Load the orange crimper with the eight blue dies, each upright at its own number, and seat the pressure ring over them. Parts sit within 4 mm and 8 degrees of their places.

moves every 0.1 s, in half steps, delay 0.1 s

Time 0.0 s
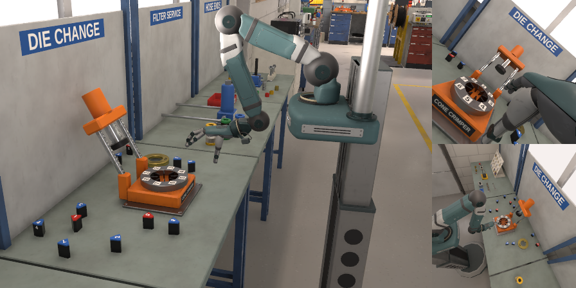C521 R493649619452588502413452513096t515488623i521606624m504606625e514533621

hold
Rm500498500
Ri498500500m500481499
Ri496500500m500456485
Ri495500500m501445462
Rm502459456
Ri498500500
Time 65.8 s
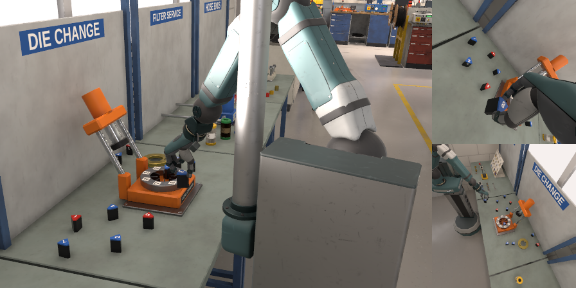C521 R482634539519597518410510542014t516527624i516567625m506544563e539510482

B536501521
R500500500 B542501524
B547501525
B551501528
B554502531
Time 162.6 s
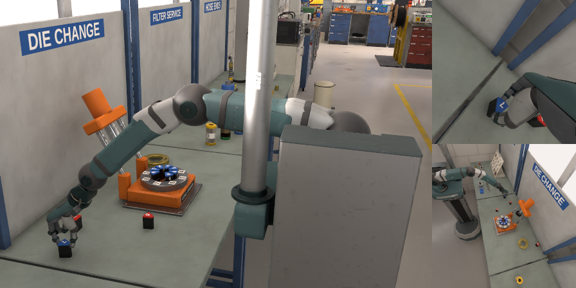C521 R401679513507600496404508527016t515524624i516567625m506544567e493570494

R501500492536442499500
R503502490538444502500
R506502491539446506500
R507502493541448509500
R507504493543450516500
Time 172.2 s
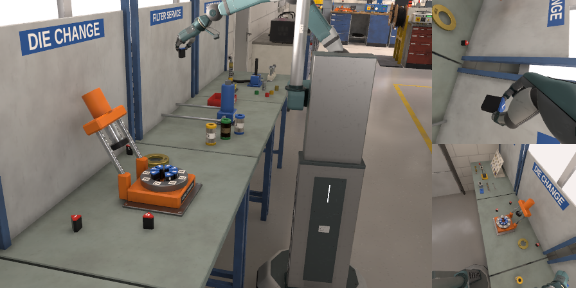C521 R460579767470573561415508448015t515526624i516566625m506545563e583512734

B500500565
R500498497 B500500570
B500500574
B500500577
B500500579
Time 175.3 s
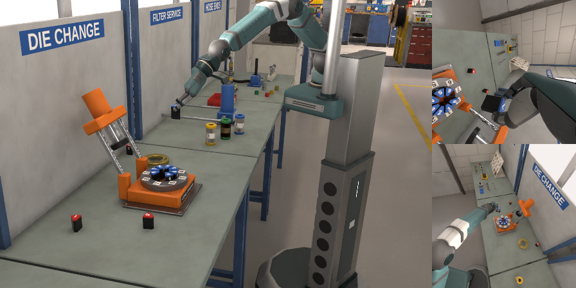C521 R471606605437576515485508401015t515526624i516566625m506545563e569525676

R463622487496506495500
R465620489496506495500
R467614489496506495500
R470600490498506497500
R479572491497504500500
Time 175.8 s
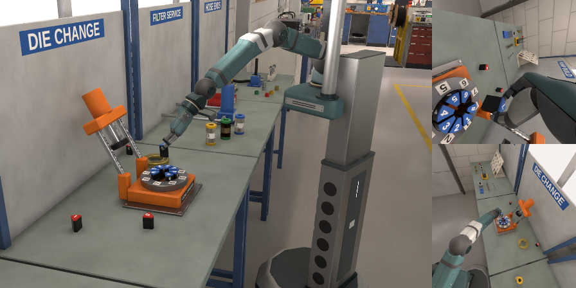C521 R461639601443580518478506403015t515526624i516566625m506545563e556551668

R488544494497502500500
R496520498
hold
hold
R500496500
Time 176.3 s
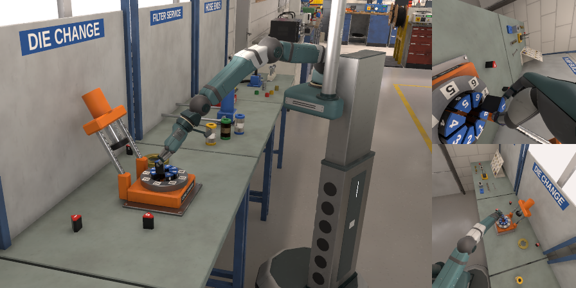C521 R458651600444581518476505403015t515526624i516566625m506545563e553563666

hold
hold
R503502500501496504500
R503506500501494509500
R504516499503492510500
R504522499504492512500
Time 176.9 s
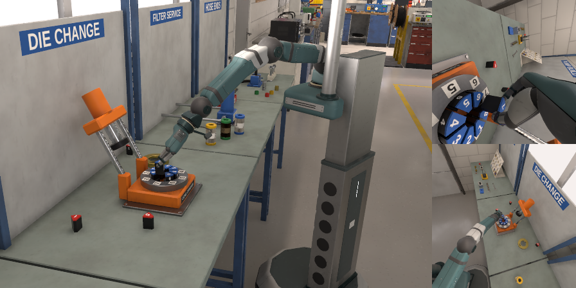C521 R458652600441579517479505402015t515526624i516566625m506545563e553563666

R503528500501494509500
R502526499
R500524500
R500518500
R501520502
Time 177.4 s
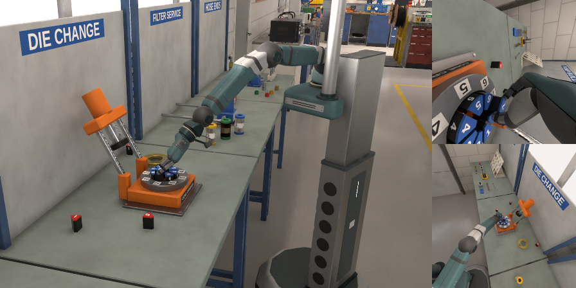C521 R458659600436575515482505402015t515526624i516566625m506545563e553567665

R501520502
R501518502
R501514502t503518495i502483495
R502506499
hold
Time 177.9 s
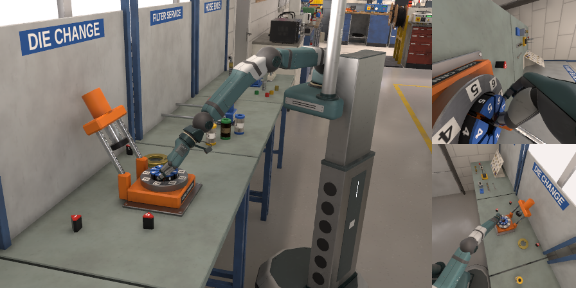C521 R458664600436575515482505402015t516526624i516566625m506545563e552572665

hold
R500500500t501514496i502487496
Rt500505499i500496499
Rt500499500i500501500
Rt500497500i500503500
Rt500495500i500505500
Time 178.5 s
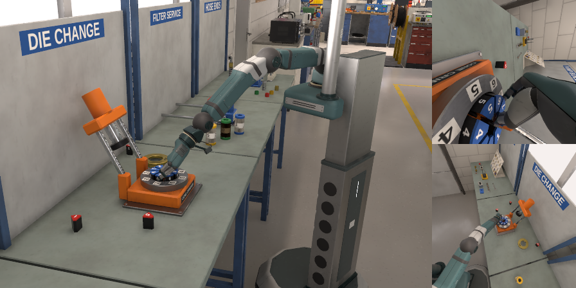C521 R458664600436575515482505402017t516525624i515567625m506545563e552572665

Rt500495500i500507500m500499505
Rt500497500i500505500m500500506
R501500502i500502500m500500506
R501498502t499500500m500500505
R500492500m500499505
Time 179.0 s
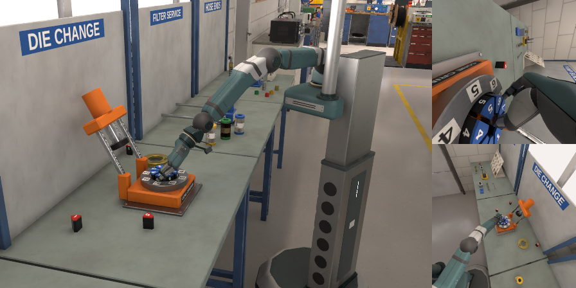C521 R458665600436575515482505402025t516520624i516574626m506545569e552572665

R501484502m500499504
R501472509499502498500
R501460519496506495500
R504460544493514490500
R509466570490524483500
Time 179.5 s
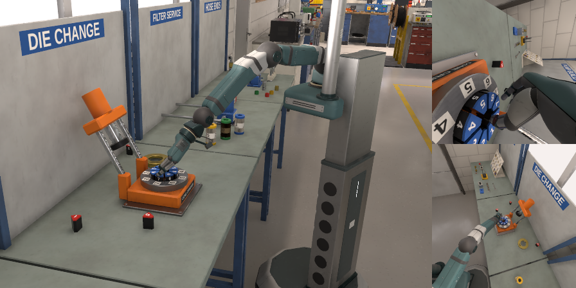C521 R458659602437576516480504402025t515519624i516574626m506544574e553566666

R510478596485534479500
R510490616481542474500
R507500626481546474500
R500506626480548475500
R485516622481548477500
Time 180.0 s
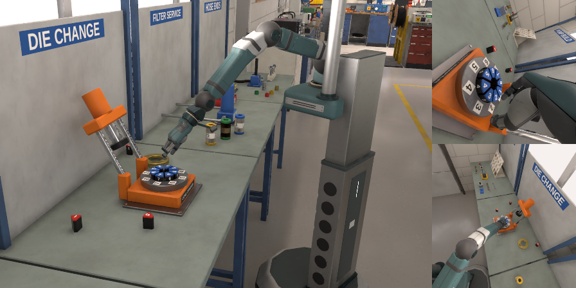C521 R462654628460589520450497413025t515519624i516574626m506544574e552548677

R468524619483546480500
R453534616484546482500
R444542614484544485500
R442544614485544486500
R443542613483544487500
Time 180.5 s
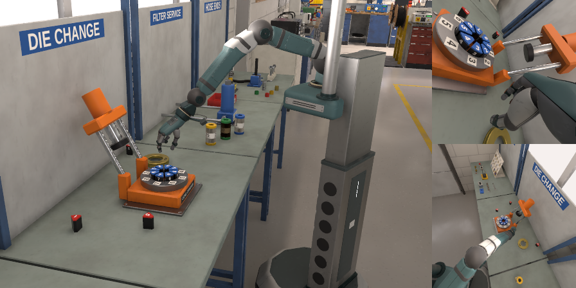C521 R454662659485598516417497444025t515519624i516574626m506544574e544550691

R449540606485542489500
R455536594487536492500
R466526569491526494500
R478516545493518497500
R490506524
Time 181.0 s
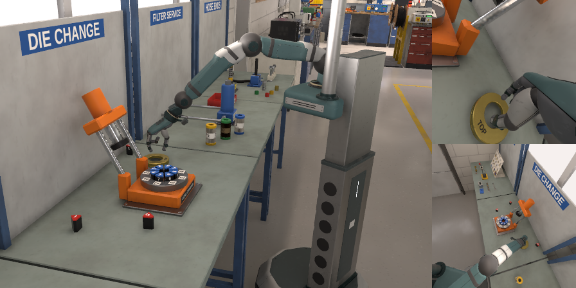C521 R443672682499600506403500475025t515519624i516574626m506544574e537564703

R497502510500502500500
hold
hold
hold
Rt500494501i499509500m500501505
Rt499476500i501523497m499510522
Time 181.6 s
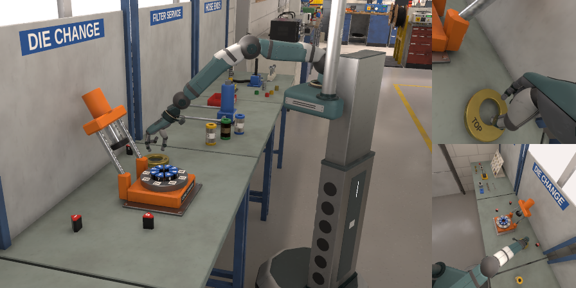C521 R441674687500600504402501480025t515519624i516574626m506544574e537566704

Rt499459493i501541490m497545540
Rt500457486i503544483m498577530
Rt499469484i503530485m499575509
Rt500482487i504516490
Rt501493493
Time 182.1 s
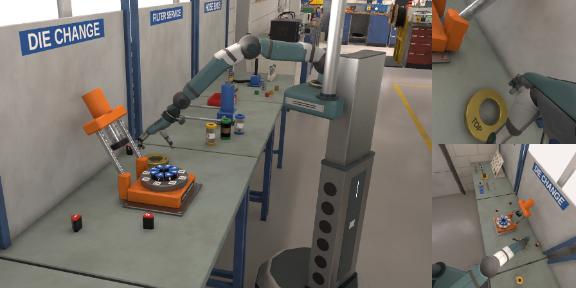C521 R441674687500600504402501480096t514472614i518624611m504613615e537566704

Rt501496496m500505498
Rt501502502i501495504m500497504
R500508500t500504504
R500518500i500495504m500495504
R503530500t500501500i500499500m500499500
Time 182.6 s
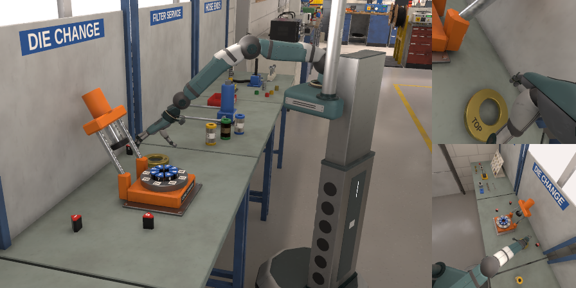C521 R441674687500600504402501480096t515466609i521625610m504627611e537567704

R503538500t501507504i500495503m500497501
R500536500t500501501i500501500m500499500
R500532500t500506504i500496503m500497502
R501526502t500497499i500502500m500500501
R501522502t500502501i500498501
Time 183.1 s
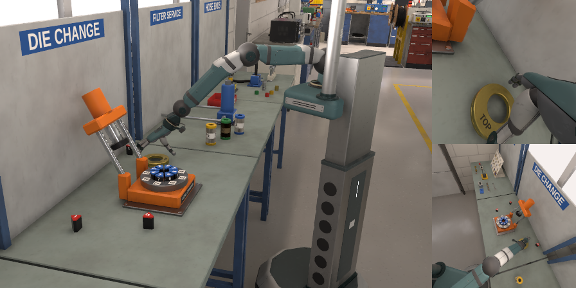C521 R441683687500600504402501480096t515471613i521623613m504624613e536574704

R500516500t500497499i500502499
R500510500t500498499
hold
hold
R500500500t500504502i500495504m500495504
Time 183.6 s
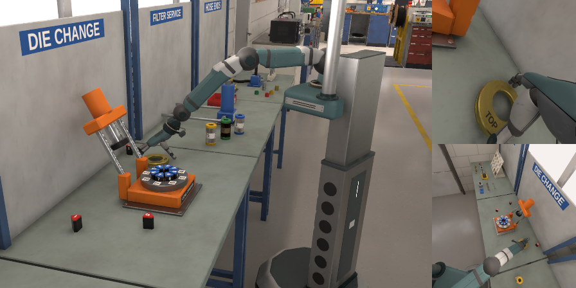C521 R441687687500600504402501480096t515470613i521623613m504624614e536578704

Rt500505503
Ri500494504m500495504
Ri500494504m500495504
Rt500501501i500494504m500495504
Rt500502501i500495503m500494503
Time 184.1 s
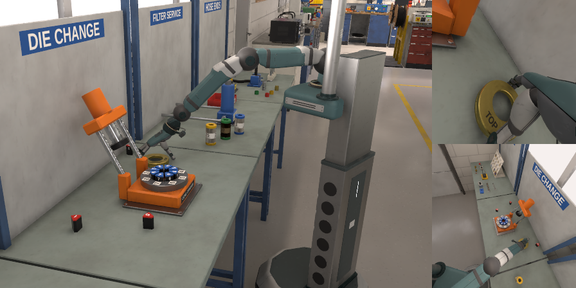C521 R441687687500600504402501480096t515475615i521617618m504618619e536578704

Rt500503502i500500499m500494503
Rt500504502i500500499m500494503
Rt500504503m501500500
Rt500504502i500501499m500500499
Rt500504502i500501500
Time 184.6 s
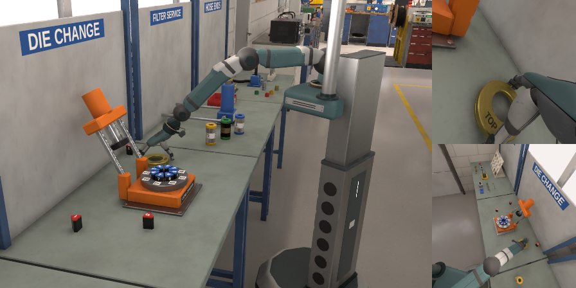C521 R441687687500600504402501480096t515479618i521616618m504613622e536578704

Rt500504502i500501500
Rt500504503i500501500
Rt500504502m500499500
Rt500505502
hold
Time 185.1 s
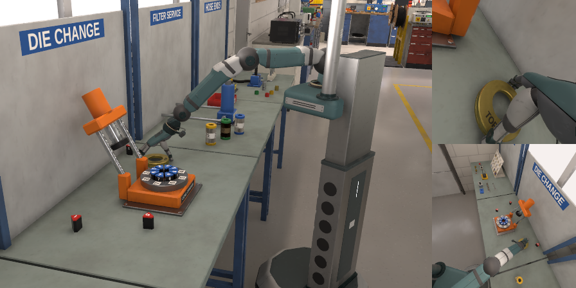C521 R441687687500600504402501480096t515484621i521617617m504614621e536578704

Rt500511503i500492503m500496501
Rt500522504i500486505m500492502
Rt501531504i500481506m500488502
Rm500488502
hold
R500498500t500528504
R500496500
R500494500
R500488500
R500484500
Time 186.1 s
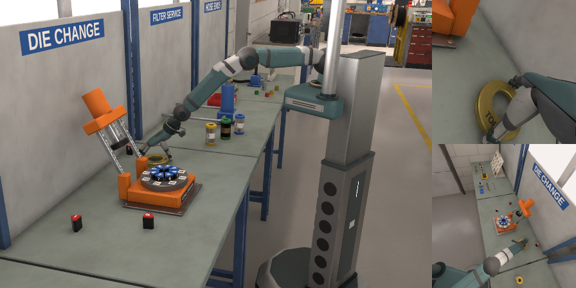C521 R441687687500600504402501480096t515489623i521614619m504613621e536577704

R500478500
R500478500
R498482501
R500484500
hold
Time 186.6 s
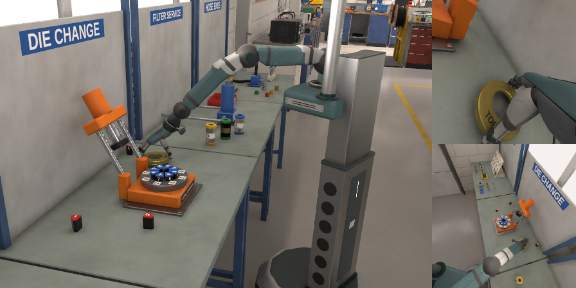C521 R441684687500600504402501480096t515489623i521614619m504613621e536575704

hold
hold
hold
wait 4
R504488495
R507484490500498500500
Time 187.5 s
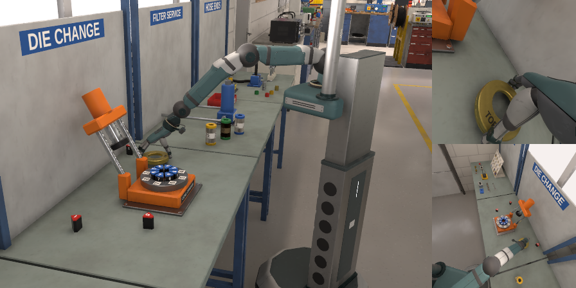C521 R441684686500600504402501480096t515489623i521614619m504613621e536574704

R512480482500496500500
R516476474500496500500
R523470466500494500500t500527504i499484505m500487502
R527464458501492502500
R531460451500492500500
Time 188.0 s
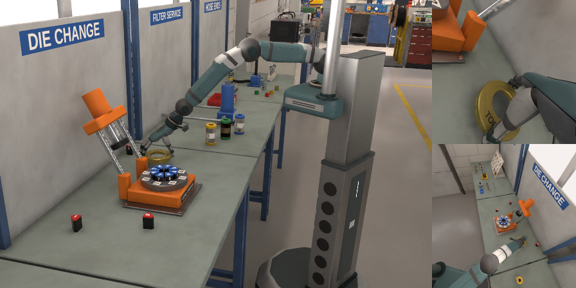C521 R445679680500600504403501476096t515489623i521614619m504613621e537568701

R533458444500490500500
R534456441500490500500
R534456441500490500500
R534454441500490500500
R537454441500490500500
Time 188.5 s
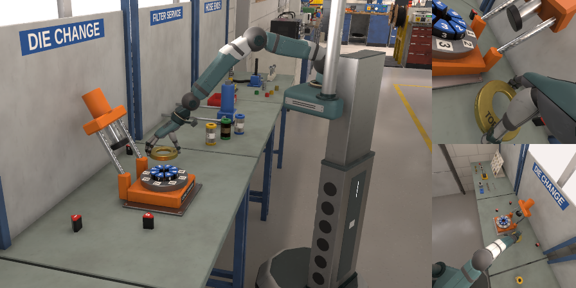C521 R453669664500600504406501467096t515489623i521614619m504613621e541556694

R535456440500488500500
R533458439500488500500
R529462437500490500500
R522466435500490500500
R518472433500490500500
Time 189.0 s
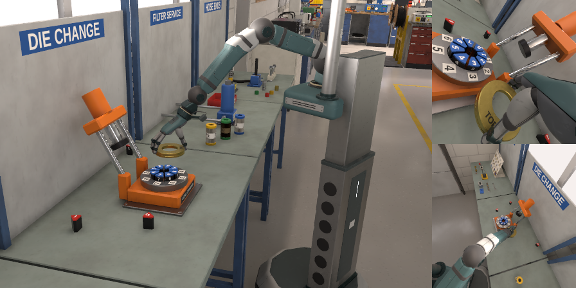C521 R462659648499600504410501457096t515489623i521614619m504613621e547547687

R511476430500490500500
R504482428500490500500
R500486426500490500500
R495490425498490501500
R493492426498490501500
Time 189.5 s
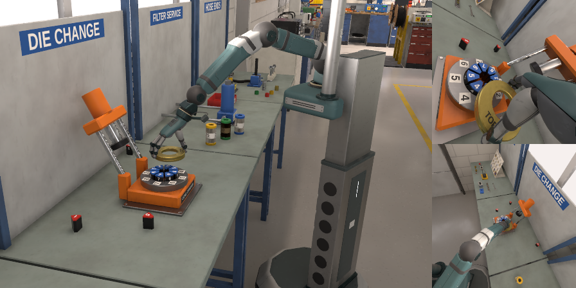C521 R463656628500600504414502448096t515489623i521614619m504613621e549550679

R492494431498490501500
R494492440498492501500
R496492451498494501500
R496492461498496501500
R497494472
